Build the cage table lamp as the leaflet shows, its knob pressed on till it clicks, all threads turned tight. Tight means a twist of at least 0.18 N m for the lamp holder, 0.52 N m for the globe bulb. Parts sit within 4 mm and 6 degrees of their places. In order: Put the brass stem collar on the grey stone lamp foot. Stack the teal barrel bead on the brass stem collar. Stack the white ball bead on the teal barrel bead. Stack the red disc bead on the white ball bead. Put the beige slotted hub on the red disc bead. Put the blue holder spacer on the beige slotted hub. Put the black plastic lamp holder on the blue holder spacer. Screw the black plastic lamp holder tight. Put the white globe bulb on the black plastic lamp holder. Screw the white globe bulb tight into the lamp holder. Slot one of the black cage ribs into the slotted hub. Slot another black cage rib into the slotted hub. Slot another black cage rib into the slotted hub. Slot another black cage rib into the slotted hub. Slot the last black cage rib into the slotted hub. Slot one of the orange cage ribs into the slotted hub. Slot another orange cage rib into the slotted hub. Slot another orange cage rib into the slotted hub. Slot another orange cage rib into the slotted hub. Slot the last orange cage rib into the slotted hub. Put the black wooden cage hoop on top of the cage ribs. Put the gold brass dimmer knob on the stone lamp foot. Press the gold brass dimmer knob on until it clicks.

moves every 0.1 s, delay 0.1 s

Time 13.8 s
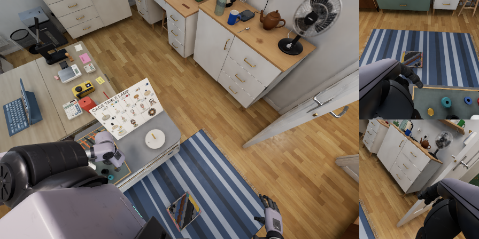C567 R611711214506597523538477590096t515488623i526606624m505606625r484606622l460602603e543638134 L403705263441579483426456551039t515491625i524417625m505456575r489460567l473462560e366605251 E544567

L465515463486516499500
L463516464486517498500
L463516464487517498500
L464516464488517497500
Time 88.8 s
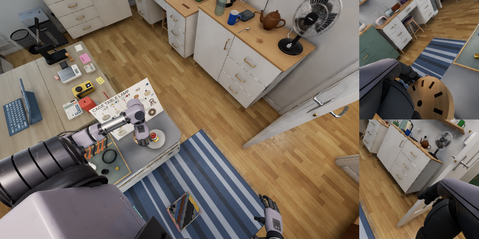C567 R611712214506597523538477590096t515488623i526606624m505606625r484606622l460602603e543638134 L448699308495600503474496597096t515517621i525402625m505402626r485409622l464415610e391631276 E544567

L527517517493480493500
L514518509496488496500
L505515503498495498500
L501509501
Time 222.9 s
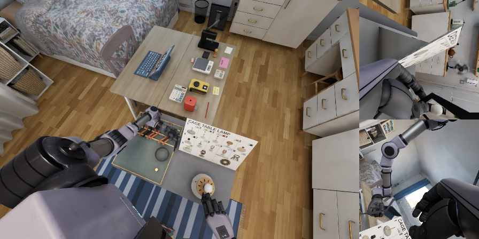C567 R527664227491562578454428552015t515532625i522561625m505562625r489540566l473538559e515622107 L493698298543461418423437490000t516462624i521444625m505455563r488457555l472460550e424645282 E544567

R512495528494499533500 L516488481467496502500
R513496528493498534500 L518487480466497502500
R513496528492498534500 L519487480466498502500
R512497529491497533500 L519487481467499502500
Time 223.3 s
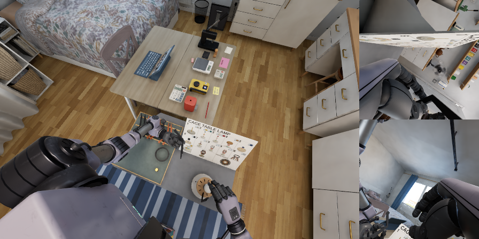C567 R531662238459556572491419559015t515532625i522561625m505562625r489540566l473538559e515635121 L501691291548429449425436519000t514462624i521445625m505455563r488457555l472460550e427648275 E544567

R512498530491496533500 L518487481466500502500
R512499529491496533500 L519486481466501502500
R512499529491496532500 L521486480466502501500
R511500527492496529500 L521486481466502501500
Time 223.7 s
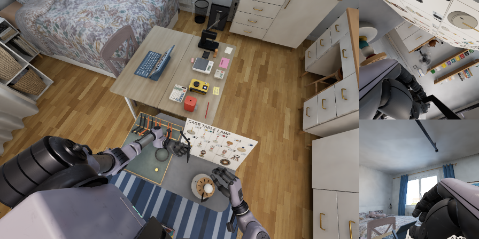C567 R536660251431537562525432569015t515532625i522561625m505562625r489540566l473538559e516646140 L509684284551414490427451548000t514462624i521445625m505455563r488457555l472460550e427651263 E544567

R510500523493497526500 L521485482466502501500
R507500517495498520500 L521484483467503500500
R504500511496498514500 L521485484468504499500
R502500507 L520486486470503499500
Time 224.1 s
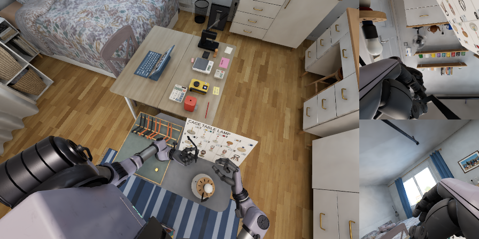C567 R539659259419516556542451576015t515532625i522561625m505562625r489540566l473538559e518650153 L518678278552420530430480568000t514462624i521445625m505455563r488457555l472460550e428652248 E544567

R501500502499500502500 L517487488473503499500
L512490491480502499500
L508494495487501500500
L504497498494501500500
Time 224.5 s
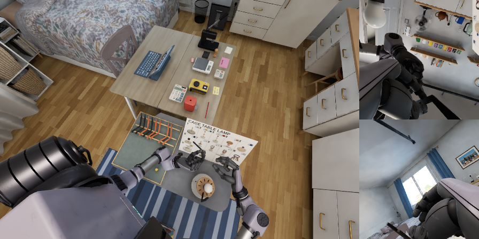C567 R539659260418513555544454577015t515532625i522561625m505562625r489540566l473538559e518650155 L525673274552435555432507573000t514462624i521445625m505455563r488457555l472460550e429651235 E544567

hold
hold
R496500502499502498500
R491499504498505497500
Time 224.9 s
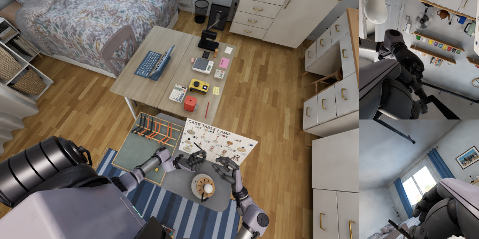C567 R539659261418514555544453577015t515532625i522561625m505562625r489540566l473538559e518650155 L526673274553437557432509573000t514462624i521445625m505455563r488457555l472460550e429650233 E544567

R486499505497508496500
R484499506496509495500
R484498506496508495500
R487498505496507496500
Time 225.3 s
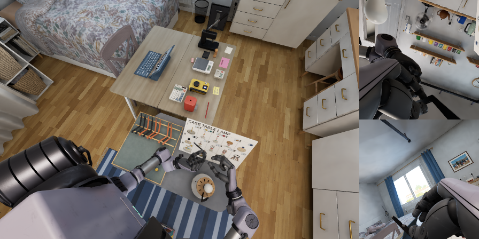C567 R533659263426522563550454574015t515532625i522561625m505562625r489540566l473538559e506650155 L526673274553436557432509573000t514462624i521445625m505455563r488457555l472460550e429650233 E544567

R491499504497506497500
R495499502499504498500
R498499501
hold
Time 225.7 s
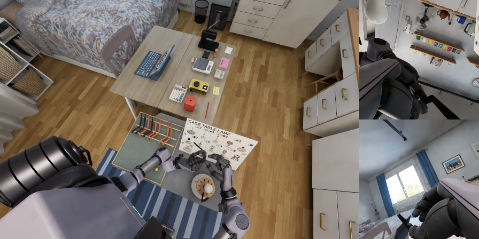C567 R530659265431526568553455571015t515532625i522561625m505562625r489540566l473538559e495648158 L526673274553436556432509573000t514462624i521445625m505455563r488457555l472460550e429650233 E544567

hold
hold
R495503505
R490505509500499500500
R489504510
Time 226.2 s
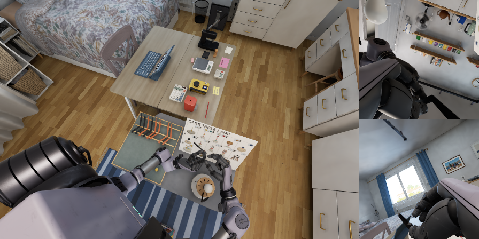C567 R529660265431527568553455572015t515532625i522561625m505562625r489540566l473538559e493648159 L526673274553436557432509573000t514462624i521445625m505455563r488457555l472460550e429650233 E544567

R493503506500499499500t500503500i500499500m500498500
R497502502t500506500i500496500m500495500
Rt500506500i500496500m500495500
Rt500506500i500495500m500495500
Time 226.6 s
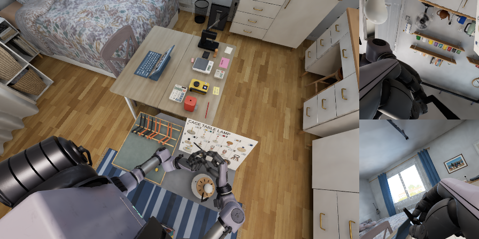C567 R526661268431527567552454572011t515534625i522560625m505560625r489540566l473538559e490648164 L526673274553436557432509573000t514462624i521445625m505455563r488457555l472460550e429650233 E544567

Rt500506500i500495500m500495500
Rt500506500i500495500m500495500
Rt500503499i500499500m500499499
Rt502514495i500495498m500494497r500500499l500500499
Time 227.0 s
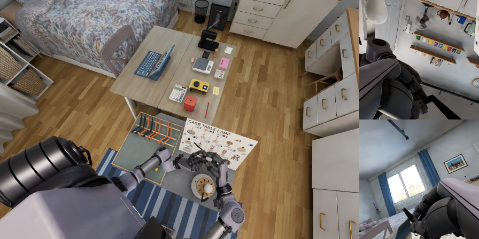C567 R526661268431527567552454572002t514538626i521556626m505555626r489540566l473538559e490648164 L526673274553436557432509573000t514462624i521445625m505455563r488457555l472460550e429650233 E544567

Rt503524489i499490495m500490493r500500497l500500497
Rt504530485i499486493m500486492
Rt504528486i499485493r500500497
Ri499485494m500485493r500500497l500500498
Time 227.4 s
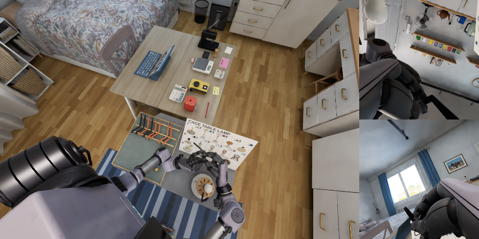C567 R526661268431527567552454572000t514541624i521556625m505555625r489540563l473538557e490648164 L526673274553436556432509573000t514462624i521445625m505455563r488457555l472460550e429650233 E544567

Rt504527487l500500498
Rm500485492r500500497l500500498
Rr500501497l500501498
hold
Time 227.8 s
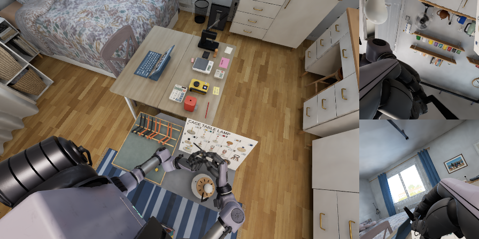C567 R526661268431527567552454572000t514541624i521555625m505555626r489540559l473538554e490648164 L526673274553436557432509573000t514462624i521445625m505455563r488457555l472460550e429650233 E544567

Rr500501498l500501498
Lt507479492i499522490
Lt502493498i499508497
Rr500501499l500501499 Lt500501500i500499500
hold
Lt500501500
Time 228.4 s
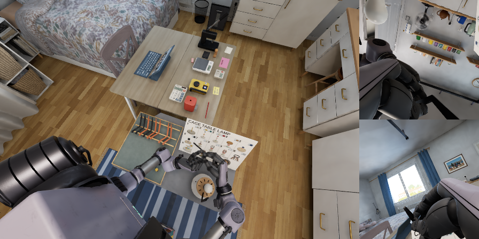C567 R526661268431527567552454572000t514541624i521555625m505555625r488542557l472539552e490648164 L526673274553436557432509573000t514464624i521443626m505455563r488457555l472460550e429650233 E544567

Li500500499
Lt500502500i500498500
Lt501507500i501494500m500501503r500501503l500501503
Li500493500m500501507r500502506l501502505
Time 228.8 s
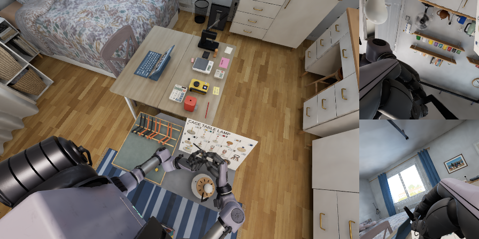C567 R526661268431527567552454572000t514541624i521555625m505555625r488543556l472540551e490648164 L526673274553436557432509573002t514465624i521441626m505455563r488457555l472460550e429650233 E544567

Lt501504500i500496500m500502507r500503507l500502507
Li500499500m500500506r500501506
Li500501500m500500505r500500505l500500504
hold
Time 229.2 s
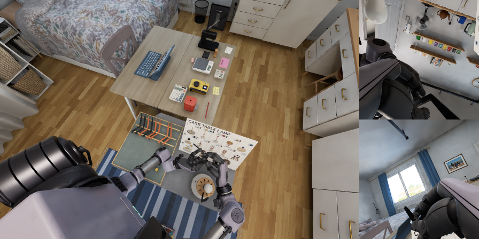C567 R526661268431527567552454572000t514541624i521555625m505555625r488543556l472540551e490648164 L526673274553436556432509573009t515471624i522436626m505457571r489460563l473462558e429650233 E544567

hold
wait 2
L499501499
L495506494
L489513490502500500500t500498500i500501500
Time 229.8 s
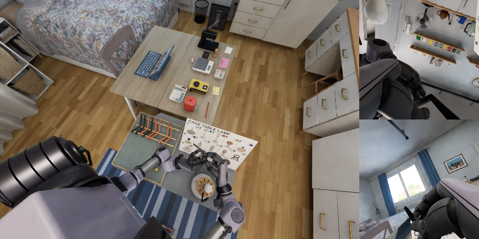C567 R526661268431527567552454572000t514541624i521555625m505555625r488543556l472540551e490648164 L525673274553436556432509573009t515471624i522437625m505457574r489460566l473462559e429650233 E544567

L482519489508498501500t501496499i500503499
R501500499499500500500 L479521493517496502500t501488496i499512496m500500498r500500498l500500499
R507501492497503496500 L477521500525495503500t500499500i500501500m500500501r500500501l500500501
R513503483494505493500 L477519507531494503500t500492498i499508498m500500499r500500499l500500499
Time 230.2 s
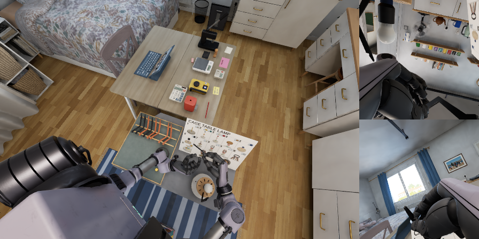C567 R527661268431528567552455572000t514541624i521556625m505555625r488543556l472540551e490648163 L517681270552428547430495571000t516463622i521444623m505457573r489460565l473462559e428651236 E544567

R518504473491507492500 L478517511533494502500t502485495i499513494m500500497r500500497l500500497
R521506466489509492500 L477516515534495501500t500503501i500498501m500500501r500500501l500500501
R522509460487509493500 L476514518534496500500t500509503i501491504l500500501
R521511457485509496500 L475514520534497499500t500510503l500500502
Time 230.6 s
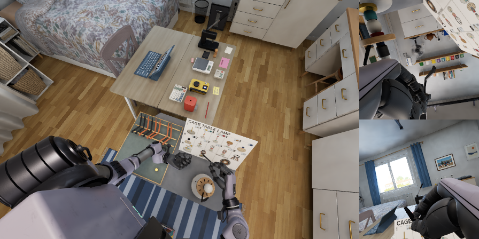C567 R535664255443545569555459573000t514541624i521555625m505555625r488543556l472540551e492646151 L507688274551415511425462554000t515461622i521446623m505457573r489460565l473462558e426652249 E544567

R520512455484509499500 L475513522535498499500i500496501
R518512455484509500500 L475512524534498499500
R517513455484509502500 L474511525534499498500
R516513456484509503500 L475510525534501498500
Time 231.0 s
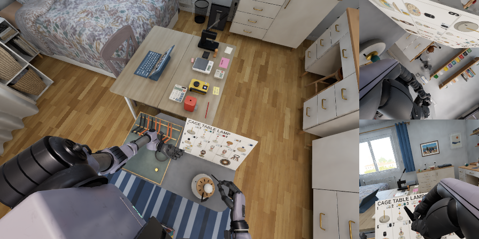C567 R544669236452562563564475573000t514541624i521555625m505555625r488543556l472540551e497638129 L496694282550419469423442527005t515468624i522439626m505457574r489460566l473462559e425650265 E544567

R515512458485508504500 L475510527535502498500
R512511463488507504500 L474510528535503498500
R509509472491506503500 L474510528534504498500
R506507480493504503500 L474509528534505498500
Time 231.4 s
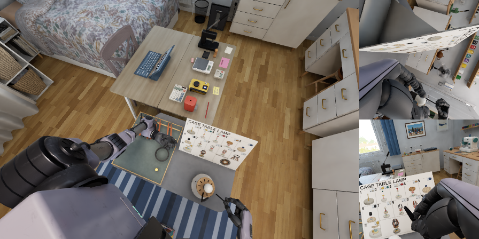C567 R550675219455571555572493569000t514541624i521556625m505555625r488543556l472540551e506627112 L485699292546444431421438498005t515468624i522439625m505457574r489460566l473462559e424647278 E544567

R502504490496502502500t505527488i499484493l500501499 L475509528534505498500
L476509527533506498500
L475509528534507499500
R500500500 L476510527534507499500
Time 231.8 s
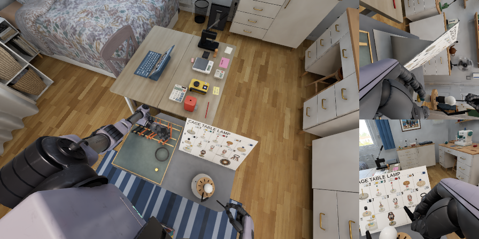C567 R551676215455572553574498567000t515541624i521555625m505555625r488543556l472541551e509622107 L474705303538484409418448475005t515468624i522439625m505457574r489460566l473462559e420643287 E544567

L476511525533507499500
L477511525533508499500
L477511525534508500500
L477512523533508500500
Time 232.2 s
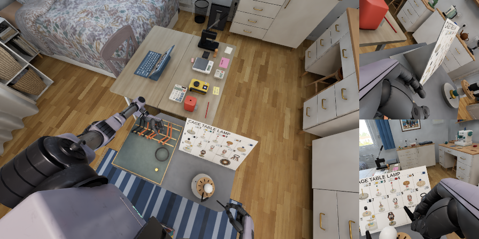C567 R551676215455572553574498567000t515541624i521555625m505555625r488543556l472541550e510622107 L463711315527530409414465463005t515468624i522439625m505457574r489460566l473462559e412639290 E544567

L477513521533509500500
L480514520533509501500
L481515519533508501500
L481516518533508501500
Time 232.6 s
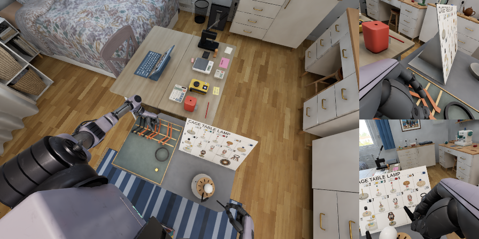C567 R551676215455572552574498567000t515541624i521555625m505555625r488543556l472541550e510622107 L454719325516571432409484462006t515468624i522439625m505457574r489460566l473462559e402636288 E544567

L482518516534508502500
L484520513533507502500
L487521510531506502500
L489522508530506503500
